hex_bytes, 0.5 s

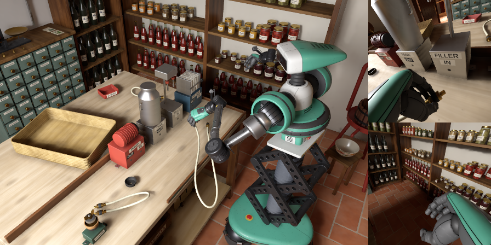R 407 964 1836, -52 84 15, 7 -13 99, 31, tips 15 24 124, 21 70 126, 4 70 125, -12 70 122, -27 73 109. L 58 1118 1447, -14 95 28, 98 9 18, 13, tips 17 -32 125, 20 -62 126, 4 -59 125, -12 -56 122, -27 -55 109. Base. Camera 1192, 0 61 79, 100 0 0

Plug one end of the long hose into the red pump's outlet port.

800800800800800800AD480080080080080080080080080080080080080080080050B41567586F833410FF07F68578358047CD8198008008007F97F28057FF80C800800800800
